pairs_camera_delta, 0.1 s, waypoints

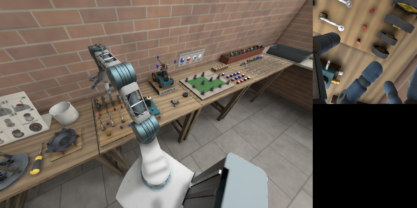R -329 -114 769, -2 66 75, -13 -74 66, 118, tips 0 -69 158, 126 0 136, 0 69 158, 22 0 127. Base. Head -54 46. Camera 1558, 0 -69 -72

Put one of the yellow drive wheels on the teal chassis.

position x=-110 y=+20 z=+64 rotation rx=+1.8 ry=-12.4 rz=-13.5 grip=+1 thumb thumb_x=+0 thumb_y=+0 thumb_z=+0 index index_x=+0 index_y=+0 index_z=+0 middle middle_x=+0 middle_y=+0 middle_z=+0 ring ring_x=+3 ring_y=+0 ring_z=-16 | base forward=+0 left=+0 turn_left=+0.0 | head pan=+0.4 tilt=+0.0
